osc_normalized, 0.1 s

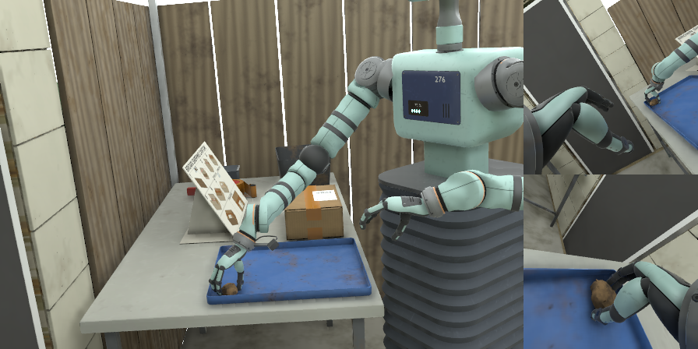R 597 -217 20, 12 0 -99, 99 3 12, 44, tips 13 8 105, 18 65 106, 3 63 105. L 388 133 227, 26 -51 -82, -77 41 -49, 66, tips 12 0 105, 17 -78 107, 3 -78 105. Base. Camera 1170 955 660, -50 -83 -25, -84 53 -8

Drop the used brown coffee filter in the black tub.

[0.000, 0.000, 0.000, 0.000, 0.000, 0.000, 0.29, 0.000, 0.027, 0.000, 0.000, -0.014, 0.000, 0.000, -0.011, -0.003, 0.000, 0.000, 0.000, 0.000, 0.000, 0.000, -0.64, 0.000, 0.000, 0.000, 0.000, 0.000, 0.000, 0.000, 0.000, 0.000, 0.000, 0.000, 0.000]
